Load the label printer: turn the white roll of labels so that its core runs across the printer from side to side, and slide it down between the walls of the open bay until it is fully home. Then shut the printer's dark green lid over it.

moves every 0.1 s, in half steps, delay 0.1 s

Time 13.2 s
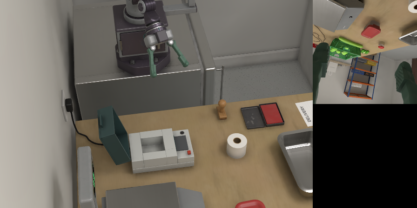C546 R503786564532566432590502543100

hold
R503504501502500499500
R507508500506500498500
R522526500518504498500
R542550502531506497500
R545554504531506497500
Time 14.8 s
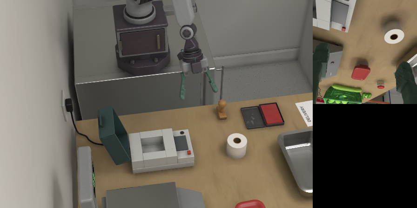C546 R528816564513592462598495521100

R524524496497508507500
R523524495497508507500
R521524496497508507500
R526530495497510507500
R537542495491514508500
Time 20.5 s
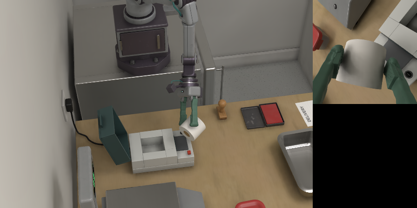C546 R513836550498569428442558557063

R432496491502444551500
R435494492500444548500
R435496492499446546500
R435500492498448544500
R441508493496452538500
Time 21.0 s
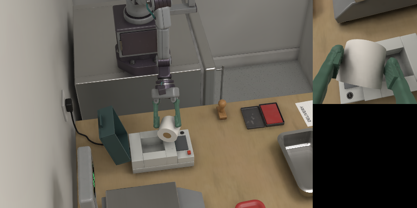C546 R495835547505570429403521515063

R449514495495460532500
R467518497497474521500
R484518498498488511500
R494512499499496506500
R499506498
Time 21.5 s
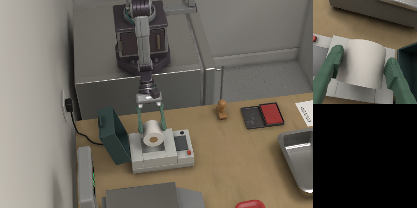C546 R486839546509569428401500488063

hold
hold
hold
R499502498503500501500
R499506498506498498500
R500518496509498499500
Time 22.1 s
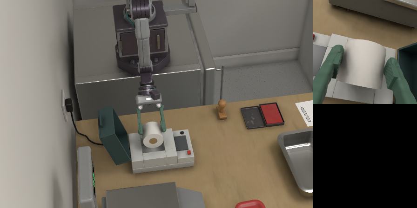C546 R486840546509570429401500487063

R500532496507500500500
R501540497506500501500
R500542500
R501538502500500500500
R501528502
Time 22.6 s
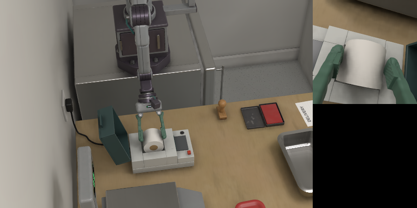C546 R486850545509574433401500487063

R500516500
R500508500500500500525
R500504500
hold
hold
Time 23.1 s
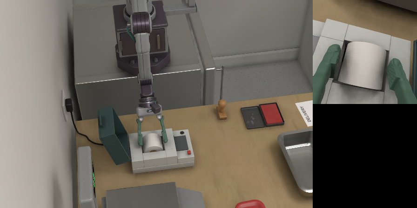C546 R486853545509573433401500487088

hold
hold
hold
hold
hold
R497492499
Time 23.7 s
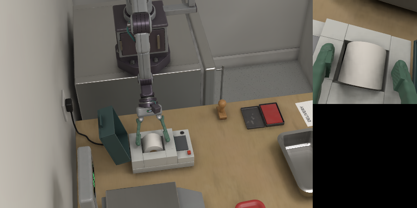C546 R486853545509573433401500487088

R497482499
R493458497
R490432495
R483414492502500499500
R476406492502500496500
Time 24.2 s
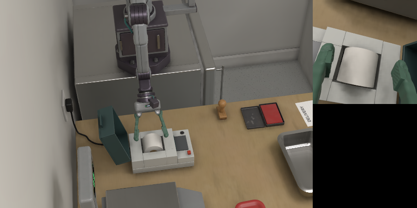C546 R484842544509574433401501487088

R466402491504500495500
R460404490506500494500
R457410489505500492500
R453418490505500492500
R439440490504500495500
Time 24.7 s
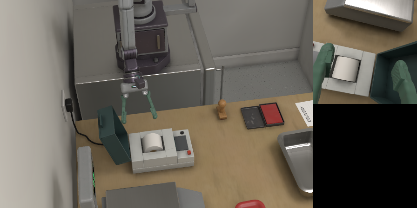C546 R474816542514576436401507487088

R423462488
R417482489
R417500489
R435524492
R458544494
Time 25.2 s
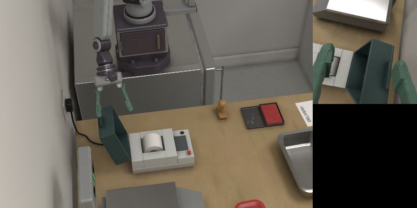C546 R452809539515576437401508487088

R482556498
R502556499500500500493
R521532503
R540502507500502500489
R558482508
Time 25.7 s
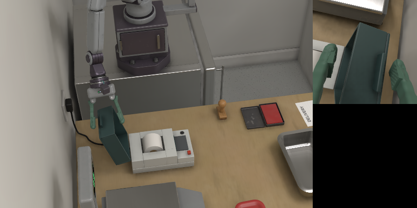C546 R452821539515576437401509487078

R571476511502500499491
R573478510500500500500
R573484510499498503493
R573498510499498506500
R572510508499500510496
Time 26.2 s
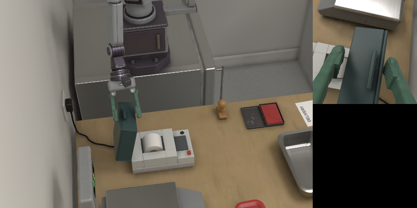C546 R471815542513576437401507488057

R561516506498500518500
R551518505496500524500
R544520505496500527500
R541524504496500531500
R541530504496500534500
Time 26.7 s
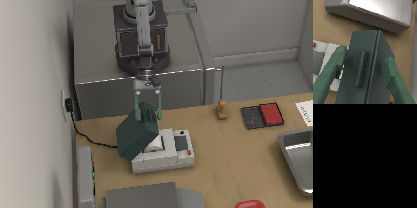C546 R486820543498576435402486488053

R542538506497500535500
R542544506497500535503
R538548507496500534500
R532548505496500534500
R524544504495502529500
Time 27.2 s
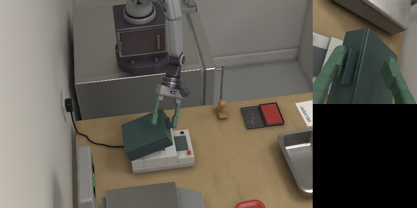C546 R497832545474568432412455489057

R518542502496500524504
R513540501499500520500
R511536502499500517500
R510532505498500516500
R514522510498500511504
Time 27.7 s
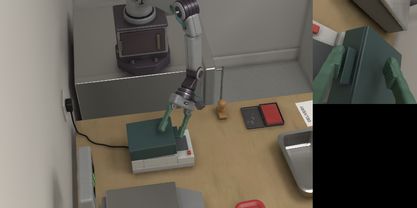C546 R502843546460559430423437490061

R523500521499500506500
R530474531499500503507
R531448540
R529434541500500500515
R526432540
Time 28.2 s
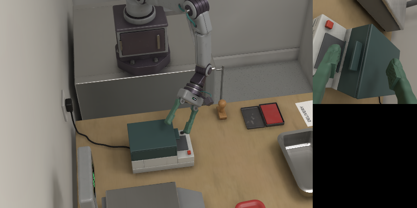C546 R509837553457557430426433491075

R522440534501500502516
R513462520
R505480508500500500500
R502492503
hold
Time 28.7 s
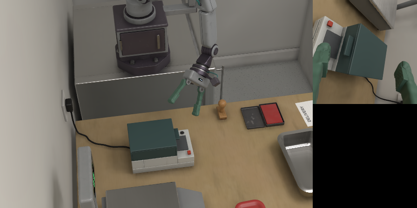C546 R513825560457557430426433491098

hold
hold
hold
hold
hold
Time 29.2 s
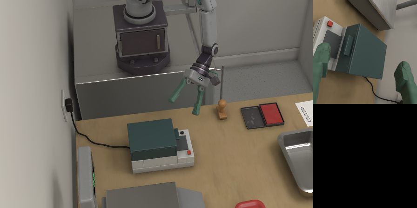C546 R513825560457557430426433491098

hold
hold
hold
hold
hold
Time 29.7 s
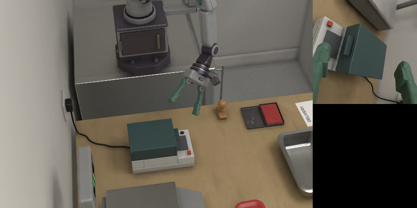C546 R513825560457557430426433491098

done
